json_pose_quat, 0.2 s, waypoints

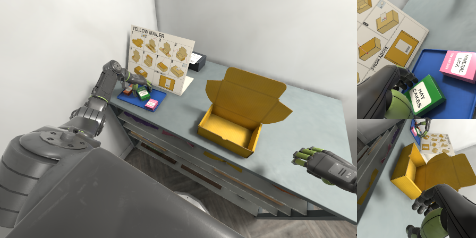R 417 -264 132, 45 -2 -89, 25 96 11, 30, tips 14 24 124, 21 69 125, 4 69 125, -13 70 122, -27 72 109. L 515 524 24, 3 5 -100, -86 51 0, 73, tips 15 -3 124, 21 -91 125, 4 -90 125, -13 -92 122, -27 -91 108. Base. Head 29 54. Camera 86 37 607, 51 29 -81, 49 -87 0
{"right": {"position": [0.417, -0.264, 0.132], "rotation": [0.231, 0.136, 0.963, 0.023], "gripper": 0.030, "thumb": [0.014, 0.024, 0.124], "index": [0.021, 0.069, 0.125], "middle": [0.004, 0.069, 0.125], "ring": [-0.013, 0.070, 0.122], "little": [-0.027, 0.072, 0.109]}, "left": {"position": [0.515, 0.524, 0.024], "rotation": [0.025, -0.493, 0.870, 0.014], "gripper": 0.073, "thumb": [0.015, -0.003, 0.124], "index": [0.021, -0.091, 0.125], "middle": [0.004, -0.090, 0.125], "ring": [-0.013, -0.092, 0.122], "little": [-0.027, -0.091, 0.108]}, "base": [0.000, 0.000, 0.000], "head": [0.511, 0.946]}

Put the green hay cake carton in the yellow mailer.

{"left": {"position": [0.515, 0.523, 0.024], "gripper": 0.063, "thumb": [0.015, -0.009, 0.124], "index": [0.021, -0.085, 0.125], "middle": [0.004, -0.085, 0.125], "ring": [-0.013, -0.088, 0.122], "little": [-0.027, -0.086, 0.109]}, "head": [0.509, 0.946]}
